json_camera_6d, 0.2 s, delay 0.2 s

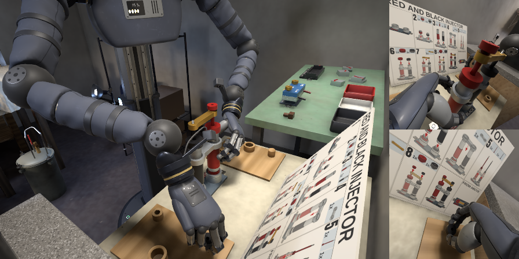R 25 220 459, 6 88 48, 60 35 -72, 20, tips 15 29 124, 24 64 126, 6 64 125, -10 40 61, -21 40 56. L 58 64 655, -64 76 -12, -57 -36 74, 52, tips 15 -13 124, 24 -80 125, 6 -80 125, -10 -40 66, -21 -39 60. Base. Camera 475, -6 -88 -47
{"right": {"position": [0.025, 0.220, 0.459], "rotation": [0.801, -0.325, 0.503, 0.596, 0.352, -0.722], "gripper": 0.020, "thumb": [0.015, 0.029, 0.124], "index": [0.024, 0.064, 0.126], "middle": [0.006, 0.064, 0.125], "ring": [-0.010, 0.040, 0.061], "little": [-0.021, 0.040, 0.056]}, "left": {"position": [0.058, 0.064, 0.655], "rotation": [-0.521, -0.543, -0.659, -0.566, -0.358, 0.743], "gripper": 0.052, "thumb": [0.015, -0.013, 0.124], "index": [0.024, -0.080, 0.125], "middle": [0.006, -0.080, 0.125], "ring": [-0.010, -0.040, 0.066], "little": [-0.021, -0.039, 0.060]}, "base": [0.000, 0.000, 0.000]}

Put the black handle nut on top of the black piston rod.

{"right": {"position": [0.034, 0.170, 0.456], "rotation": [0.480, -0.439, 0.759, 0.875, 0.185, -0.447], "gripper": 0.005, "thumb": [0.016, 0.040, 0.121], "index": [0.023, 0.057, 0.123], "middle": [0.006, 0.060, 0.124], "ring": [-0.010, 0.041, 0.057], "little": [-0.021, 0.041, 0.052]}, "left": {"position": [0.058, 0.064, 0.655], "rotation": [-0.521, -0.543, -0.659, -0.566, -0.357, 0.743], "gripper": 0.052, "thumb": [0.015, -0.013, 0.124], "index": [0.024, -0.080, 0.125], "middle": [0.006, -0.080, 0.125], "ring": [-0.010, -0.041, 0.066], "little": [-0.022, -0.039, 0.059]}, "base": [0.000, 0.000, 0.000]}
